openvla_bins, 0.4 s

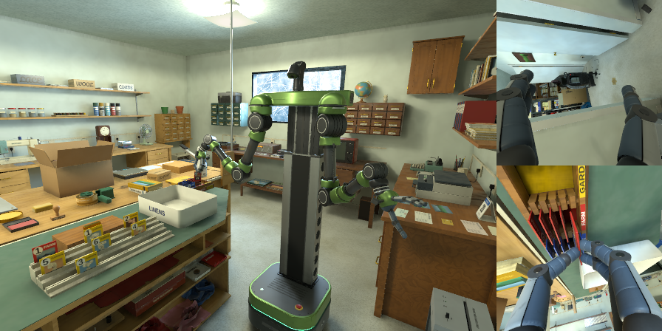R -358 37 1843, -11 97 -23, 83 -4 -56, 0, tips 0 -7 145, 12 8 147, -12 8 146. L 595 197 943, 31 50 -81, -11 86 49, 126, tips 0 75 145, 12 -74 147, -12 -74 147. Base. Camera 587, 1 -98 -22

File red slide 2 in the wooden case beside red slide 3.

128 132 128 128 128 128 0 128 128 128 128 128 128 128 128 128 128 128 128 128 128 128 255 128 128 128 128 128 128 128 128 128 128 128 128
